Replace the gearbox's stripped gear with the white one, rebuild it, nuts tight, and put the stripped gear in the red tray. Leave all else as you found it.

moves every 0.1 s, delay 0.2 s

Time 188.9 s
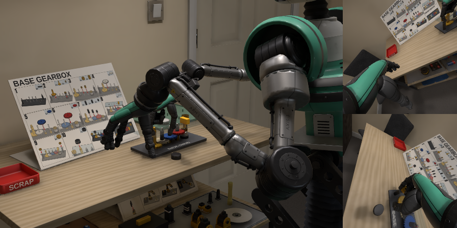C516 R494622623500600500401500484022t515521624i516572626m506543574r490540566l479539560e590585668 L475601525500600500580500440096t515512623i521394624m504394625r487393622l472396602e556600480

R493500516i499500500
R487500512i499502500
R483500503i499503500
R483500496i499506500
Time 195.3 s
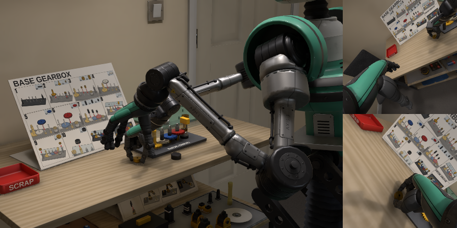C516 R472641610500600500412500548015t515527624i516567625m507546562r490543556l478542550e567578641 L475601525500600500580500440096t515512623i521394624m504394625r487393622l472396602e556599480

Rt500491500i500509500m500498507r500498506l500499504
Rt500494500i499507500m500499507r500499504l501498504
R500498500t500498500i499505500m500500506r500498507l501499505
R500488500t500501500i499501500m500500505r500499506l501499505
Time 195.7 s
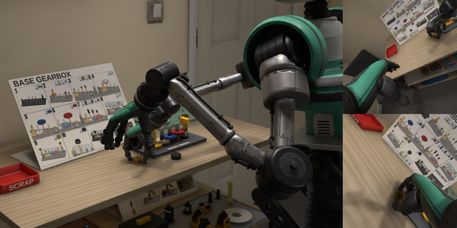C516 R472641610500600500412500547026t515518624i515575625m507543570r490541560l478540554e567578641 L475601525500600500580500440096t515512623i521394624m504394625r487393622l472396602e556599480

R500475500t500507500i500496500m500500502r500499504
R501461501t501514498i502487499m500500498r500500499l500501500
R501451502t500501500i500497500m499500500r500500501l500500501e495478513
R504447506500501500500r500500501e495468518
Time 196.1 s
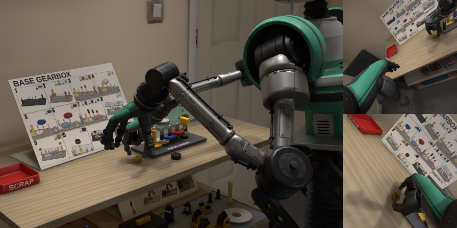C516 R472630611500600500412500548015t515527623i516570625m507543572r490540565l479539558e567575643 L475601525500600500580500440096t515512623i521394624m504394625r487393622l472396602e556599480

R509450514500503499500m500500502e500470523
R518465528500507499500e509482529
R526481540500512499500e517494534
R530492547500514499500e522499536
